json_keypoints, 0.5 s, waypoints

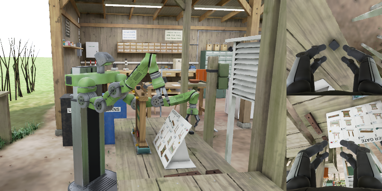R 698 -176 1095, 31 20 -93, -50 87 2, 31, tips 18 -24 147, 18 23 147, -18 24 146, -18 -24 147. L 639 452 782, 0 0 -100, 99 15 0, 42, tips 19 29 146, 18 -29 147, -18 -29 147, -18 29 147. Base. Camera 1290 -1342 1364, -53 83 -18, 84 54 1
{"right": {"points": [661.4, -199.5, 1206.8, 710.9, -197.7, 1094.6, 685.7, -154.0, 1095.5], "thumb": [18.4, -23.7, 146.7], "index": [18.4, 22.9, 146.8], "middle": [-18.4, 23.7, 146.4], "ring": [-18.4, -23.7, 146.5]}, "left": {"points": [638.4, 452.0, 902.2, 669.3, 456.2, 782.2, 607.8, 447.0, 782.2], "thumb": [18.6, 29.2, 146.3], "index": [18.4, -29.0, 146.8], "middle": [-18.4, -28.9, 146.9], "ring": [-18.4, 28.7, 146.8]}, "base": [0.0, 0.0, 0.000]}

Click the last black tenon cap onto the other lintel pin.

{"right": {"points": [661.8, -199.6, 1206.4, 711.4, -198.0, 1094.2, 686.0, -154.0, 1095.2], "index": [18.4, 23.0, 146.5], "middle": [-18.4, 23.2, 146.3], "ring": [-18.4, -23.7, 146.7]}, "left": {"points": [638.7, 451.7, 836.6, 669.1, 456.8, 716.6, 607.8, 447.6, 716.6], "thumb": [18.6, 29.3, 146.3], "index": [18.4, -29.1, 146.8], "middle": [-18.4, -29.1, 146.8], "ring": [-18.4, 29.4, 146.7]}, "base": [-0.1, 0.0, 0.000]}
